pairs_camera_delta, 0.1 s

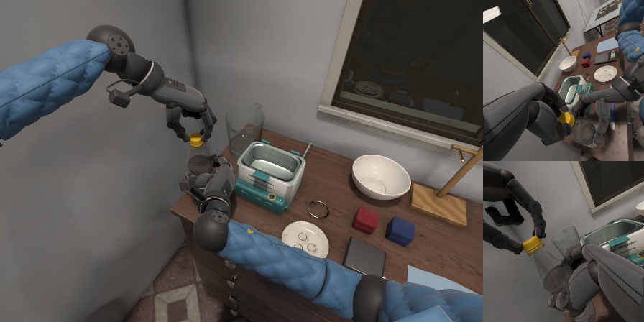R -100 21 629, -63 -20 75, 73 -49 48, 55, tips 19 11 124, 27 83 125, 6 84 124, -15 79 121. L -109 -57 553, 0 70 71, -96 19 -18, 22, tips 16 -32 123, 26 -70 124, 6 -71 124, -13 -41 58. Camera 1359, 0 -70 -72

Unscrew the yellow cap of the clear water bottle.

R: position x=+1 y=+9 z=+7 rotation rx=-1.3 ry=+0.2 rz=-0.1 grip=-15 thumb thumb_x=+3 thumb_y=+50 thumb_z=-17 index index_x=-2 index_y=-29 index_z=-6 middle middle_x=+0 middle_y=-17 middle_z=-3 ring ring_x=+1 ring_y=-7 ring_z=-1 | L: position x=-1 y=-1 z=+2 rotation rx=+0.4 ry=-4.2 rz=-4.4 grip=-15 thumb thumb_x=+7 thumb_y=-40 thumb_z=-22 index index_x=-2 index_y=+24 index_z=-8 middle middle_x=+0 middle_y=+22 middle_z=-9 ring ring_x=+0 ring_y=-1 ring_z=-1
